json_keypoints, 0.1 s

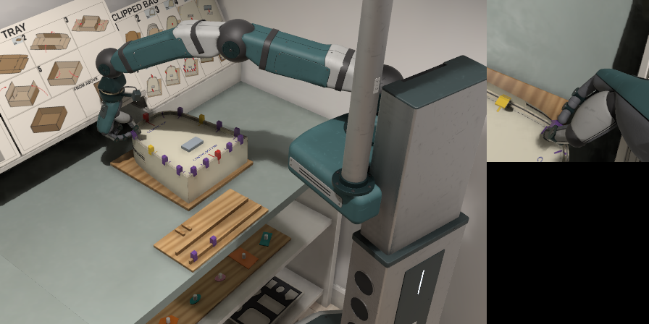R 596 384 911, 3 -56 -83, 8 83 -56, 7, tips 22 17 126, 20 38 111, 6 40 64. Base. Camera -830 993 1979, 65 -46 -60, -57 -82 1
{"arm": {"points": [592.5, 450.6, 1010.7, 594.6, 372.3, 918.8, 596.8, 394.9, 903.7], "thumb": [21.6, 16.7, 125.7], "index": [20.0, 37.9, 111.4], "middle": [5.5, 40.2, 63.6]}, "base": [0.0, 0.0, 0.000]}

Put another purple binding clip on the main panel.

{"arm": {"points": [593.2, 449.5, 1006.5, 594.8, 374.1, 912.6, 596.6, 390.7, 901.5], "thumb": [22.2, 21.2, 125.4], "index": [20.0, 35.1, 109.6], "middle": [5.5, 40.2, 63.5]}}
